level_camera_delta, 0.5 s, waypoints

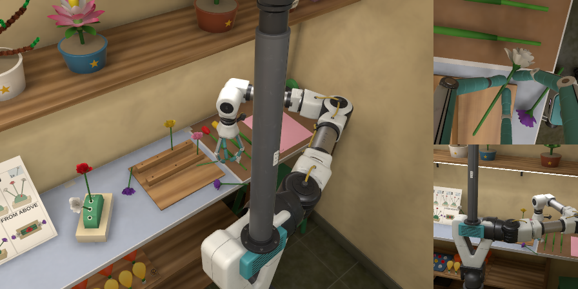R 93 1091 1049, 4 100 4, 27 2 -96, 15, tips 0 -5 197, 15 10 199, -15 10 200. Base. Camera 1152, 3 70 72, 100 -5 0

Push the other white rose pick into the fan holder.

R415447465506444519485t500503499i500498500m501497499 B500500500
